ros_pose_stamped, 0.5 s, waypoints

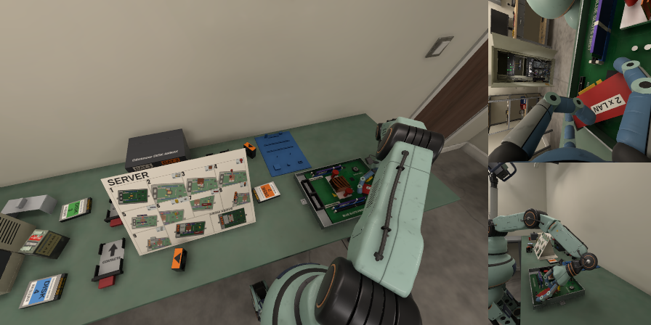R 217 -421 64, -77 39 -50, 39 -33 -86, 101, tips 0 28 100, 68 39 144, -60 34 147. Base. Camera 42 190 695, 59 -17 -79, -27 -96 0
pose: {position: {x: 0.2173, y: -0.4206, z: 0.0638}, orientation: {x: -0.763, y: -0.411, z: 0.285, w: 0.409}}
gripper: {position: 0.1010}
thumb: {thumb_x: 0.0000, thumb_y: 0.0277, thumb_z: 0.1003}
index: {index_x: 0.0682, index_y: 0.0392, index_z: 0.1442}
middle: {middle_x: -0.0599, middle_y: 0.0345, middle_z: 0.1467}
base: {forward: 0.0000, left: 0.0000, turn_left: 0.000}

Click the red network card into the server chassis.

pose: {position: {x: 0.2178, y: -0.4205, z: 0.0635}, orientation: {x: -0.764, y: -0.410, z: 0.286, w: 0.408}}
gripper: {position: 0.0820}
thumb: {thumb_x: 0.0000, thumb_y: 0.0284, thumb_z: 0.1013}
index: {index_x: 0.0671, index_y: 0.0434, index_z: 0.1397}
middle: {middle_x: -0.0455, middle_y: 0.0298, middle_z: 0.1474}
